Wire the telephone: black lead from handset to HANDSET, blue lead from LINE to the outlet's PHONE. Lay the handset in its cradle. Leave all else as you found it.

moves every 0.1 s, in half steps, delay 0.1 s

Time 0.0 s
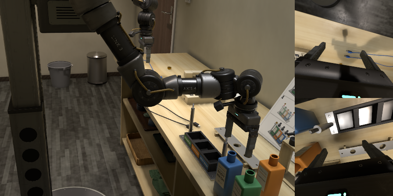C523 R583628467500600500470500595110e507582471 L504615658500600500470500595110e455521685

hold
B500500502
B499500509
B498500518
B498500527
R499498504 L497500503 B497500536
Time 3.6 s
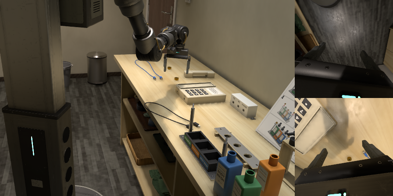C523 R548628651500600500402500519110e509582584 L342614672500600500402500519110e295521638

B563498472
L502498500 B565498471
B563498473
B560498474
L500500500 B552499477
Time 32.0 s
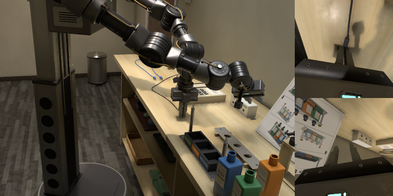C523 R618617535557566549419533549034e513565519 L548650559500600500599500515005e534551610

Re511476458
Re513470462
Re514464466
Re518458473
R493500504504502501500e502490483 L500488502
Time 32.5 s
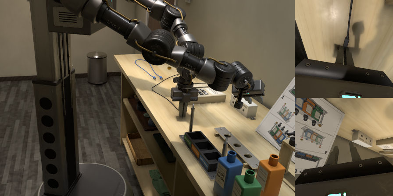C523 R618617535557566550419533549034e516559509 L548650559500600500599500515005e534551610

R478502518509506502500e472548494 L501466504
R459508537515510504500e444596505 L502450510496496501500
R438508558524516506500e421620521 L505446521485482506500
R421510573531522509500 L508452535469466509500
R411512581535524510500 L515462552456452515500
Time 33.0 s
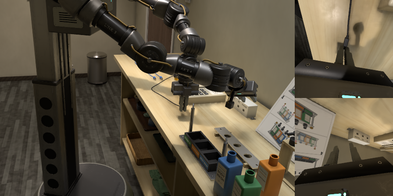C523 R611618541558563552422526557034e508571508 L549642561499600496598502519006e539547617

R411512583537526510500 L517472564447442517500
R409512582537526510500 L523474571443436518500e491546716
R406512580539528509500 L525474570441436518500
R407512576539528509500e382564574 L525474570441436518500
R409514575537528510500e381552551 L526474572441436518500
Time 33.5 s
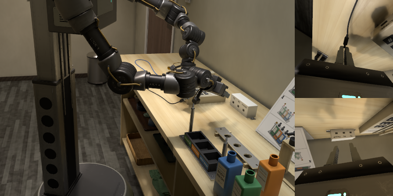C523 R589621561565552556435499576034e481596526 L554634575499589455578529556005e541555664

R408514578537528510500e378544533 L529474575441436518500
R408512580537528510500e379536527 L530474575444438516500
R408512578539528509500e382528524 L528478565452446514500
R409514575537528510500e388518523 L520482551463458509500
R419514567535524508500e404510519 L511490528479476505500
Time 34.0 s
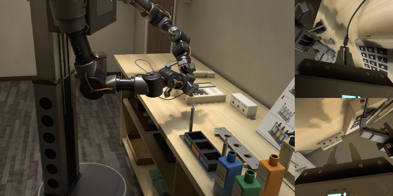C523 R566624580574540554456468584034e452606535 L560627593520562424539566564005e519566699

R430512558531520507500e419504515 L505498511490490502500
R447508544522516507500e443502510
R462506532515512504500e460500512
R481502517
R492502508
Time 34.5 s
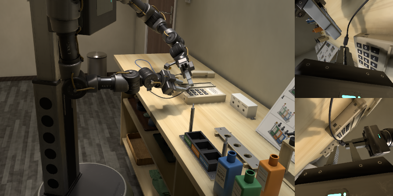C523 R551626593580534550472447580034e434608538 L562626596527554420530574561005e514567703

hold
hold
hold
hold
hold
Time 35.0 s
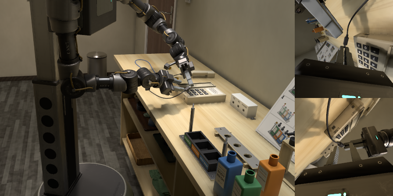C523 R550626594580533550473446580034e433608539 L562626596527554421530573561005e514567703

Re505502486
Re508504475
hold
hold
hold
hold
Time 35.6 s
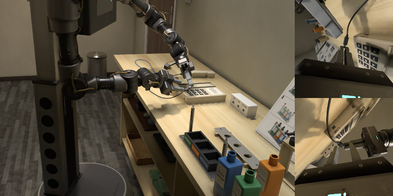C523 R550626594580533550473446580034e434608536 L562626596527554421530573561005e514567703

B500500503
B500500516
B500500535
L499500504 B500500551
R499500504 B500500559
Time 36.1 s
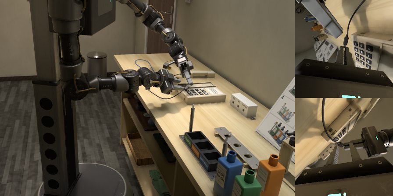C523 R549626599578533554469446578034e437608536 L561626602531555422527573562005e508567707

R499500504 B500500562
B500500556
B500500542
B500500525
R501500496
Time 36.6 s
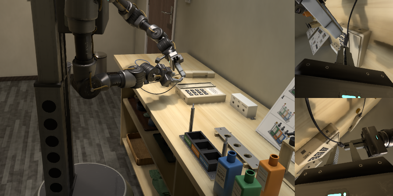C523 R544626625565533568454446570034e447608540 L555626630546554430514574566005e482567722

L501500496
hold
hold
hold
hold
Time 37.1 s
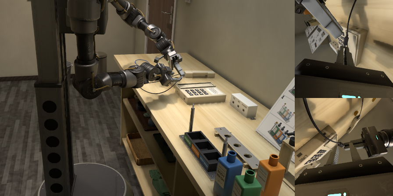C523 R544626626564533569453446570034e448608540 L555626631547554431513573567005e480568722

R505504495497488488500
R510510489497476478500
R517514486495468472500
R516514490496470474500
R518512506496480483500
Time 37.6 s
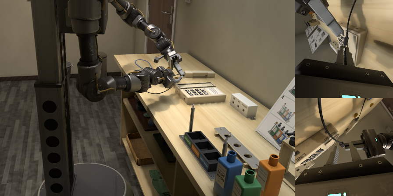C523 R546628625559527576438454564034e455609532 L555626631547554431513573567005e480568722

R518510522498490492500
R518506531
R517506527500500500466
R510504516
hold
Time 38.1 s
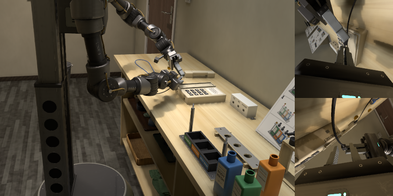C523 R550630629553524581429460558034e465608532 L555626632547554431513574566005e480568722

hold
hold
hold
hold
hold
L500500498500500500519
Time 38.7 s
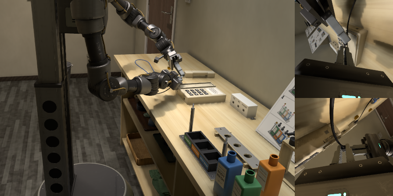C523 R551631630553524581429460558013e465608533 L555626631547554431513574566005e480568722

R498500499 L498500499
hold
hold
hold
L499496502
L496484519
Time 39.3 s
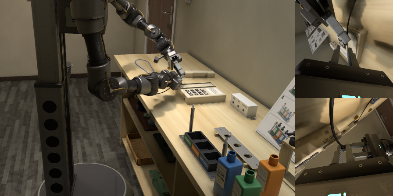C523 R550631630553524581429460558013e465608533 L555626631547554431513574566024e480568722

L499470537500500502507
L520474549505498513500
L540484546511496522500
Re518498479 L538492530509496518500
Re537496458
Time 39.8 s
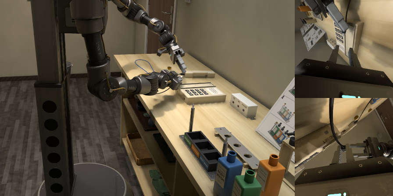C523 R550631630553524581429460558013e465608533 L559621641543561434505571570031e482561726

Re551492448
Re552488452
Re555484456
Re557482462
Re558480466
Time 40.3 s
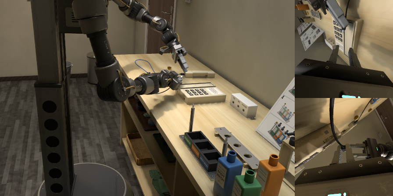C523 R550631630553524581429460559013e476606523 L560621641542563434504571570031e484560725

Re558478469
Re560474475
R495500497493504504500e549478480 L517506504504500507500
R485504487476516510500 L559520513513496528500
R471508480459526518500 L593530519521492544500
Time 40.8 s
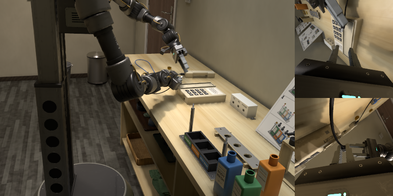C523 R550631629555528579431461561013e490600516 L562622642540565436501570571031e486560725

R462510472448532525500e479510532 L602532521524490550500
R459508469443536526500e488508554 L582534517523492544500
R458506469443538526500e515496579 L552532512515496527500
R452506472445534526500e563472592 L525528508
R455504476450530524500e600444591 L508518506
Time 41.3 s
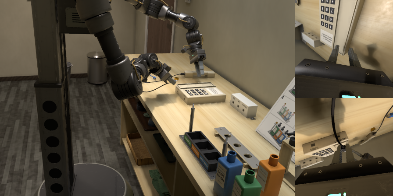C523 R541633622563566542458483589013e488601524 L581631646519583448476555580031e512552703

R468504479462524520500
R485502487478514511500
hold
R500498498
hold
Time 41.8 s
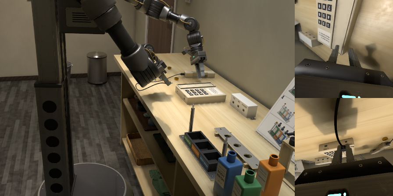C523 R536633618559579518471500596013e504592538 L582632646519584449476555580031e514552700

hold
hold
hold
hold
R498524507 L502514491
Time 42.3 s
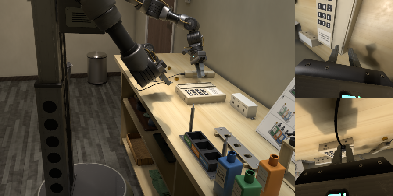C523 R536633619559579518471500596013e504592538 L582632646519584449476555580031e514552700

R497548515 L507528486
R498566519500502500500 L508534482
R500562518 L508528484
R505546511 L506524484
R512526505 L505522486
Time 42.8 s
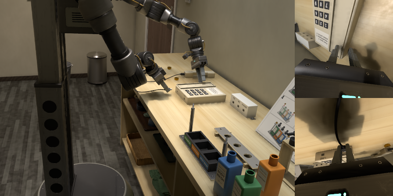C523 R536645622559579517472500596013e492598541 L583638643519584449476555580031e515555695

R513510501
hold
L500500500
hold
L500500500500500500469
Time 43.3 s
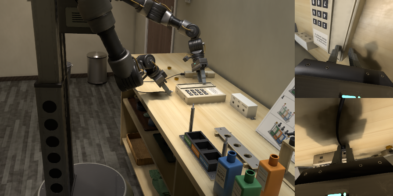C523 R537647623559579517472500596013e489600542 L584641642519584449476555580031e516556692

hold
hold
hold
hold
hold
hold
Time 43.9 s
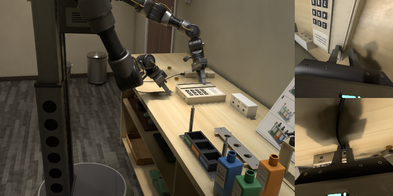C523 R537647623559579517472500596013e489600542 L584641642519584449476555580024e516556691

hold
hold
hold
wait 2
R510498500
R522498499
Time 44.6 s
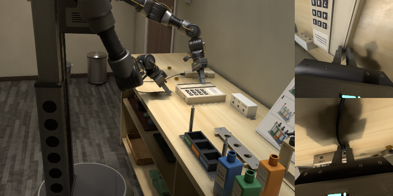C523 R537647622559579517472500596013e489600542 L584640642519584449477554581014e516556691

R527498500
R521500501
R515500503
R513500503 L498502500
R513500503 L496502501
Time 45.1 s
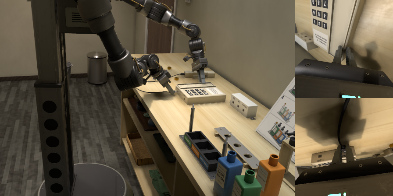C523 R542647622559579517472500596013e488600542 L584640642519584449477554581014e516556691

R513500503 L494504499
R511500503
hold
hold
hold
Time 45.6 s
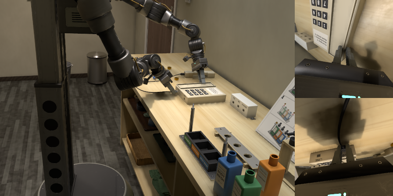C523 R544647623559579517472500596013e488599543 L584640642519584450477554581014e516556692

R509500504 L491506498
R514500505
R518500506 L487508497
R522500507
hold
L486508495
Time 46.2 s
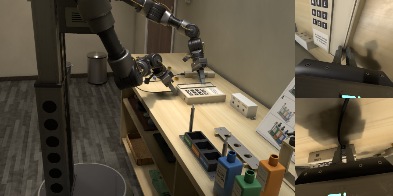C523 R546647623558580517472500596013e488599544 L584640642520584450477554581014e516556692

hold
hold
R509500502 L491506498
R502500501501500498514 L496502499497502505517
R500500500 L496502501
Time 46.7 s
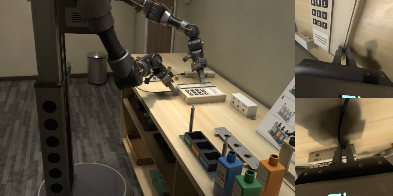C523 R546647623558579517472500596013e488599544 L584640642521584450477554581014e515556693

L498500500
R498500500
hold
hold
hold
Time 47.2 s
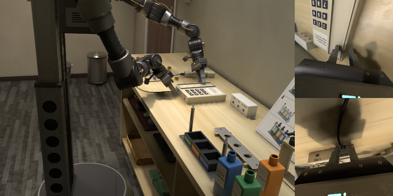C523 R546647623559579517472500596027e488599544 L583640642519584449476554581031e516556692

hold
hold
L500500500
L500500502
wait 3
R489478497 L496480509
R478452493 L492458518
R471430493 L491434521e490466554
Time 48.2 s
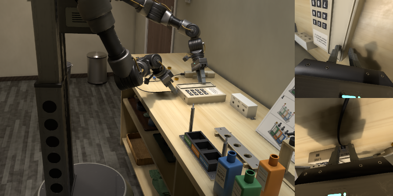C523 R545646623559579517472500596027e489599543 L583640643518584449476554581031e516556693

R473422492502500500507 L483428514500504500503e490464552
R483424496510504498500 L462446520507524496500e489460550
R496430501521508495500 L437474528517548492500
R509442510542514488500 L416500537524564488500
R516448515562520483500e490510467 L404510544526572488500
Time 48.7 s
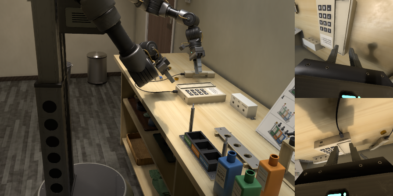C523 R540628622561576522474494596034e504592540 L576627648514586451490550586034e513547705

R521454518571524481500e464526463 L396516548526574488500
R525452517573524480500e459528469 L398514547526572488500
R522458515567522480500e462526478 L399518549528572487500
R519464510557518482500e470518489 L399518549528574487500
R512478507536510489500 L401516551528572489500
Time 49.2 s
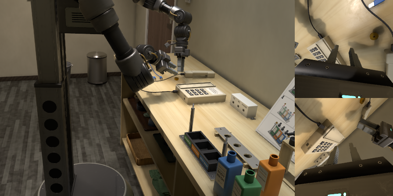C523 R545616626576548544486446583034e498596533 L552630659499595468548528583034e507541716

R505490503515504494500 L403514548528572489500
L406516547528572487500
L416520543526570488500
L432532535520554491500
L449542527515538494500
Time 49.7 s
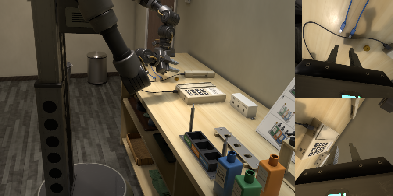C523 R546614627580536547487434574034e496597532 L528634671498600493590505543034e502539723

L471544515508520498500
L485538508
L496524501
hold
hold
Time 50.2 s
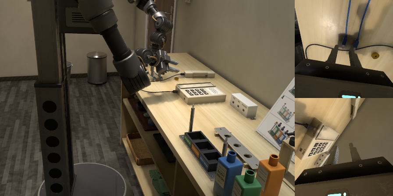C523 R546614627580536547487434574034e496597532 L521643675500600500597500526034e499544723

hold
L500500500
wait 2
L499514494500498500492
L498526492500496500500e505514488
L498532492e505516488
L501526498
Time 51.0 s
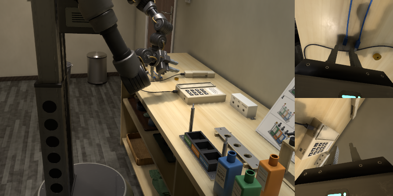C523 R546614627580536547487434574034e496597532 L521646674500600500596500528033e499545722

L500518498
hold
hold
L500498500500500500474
hold
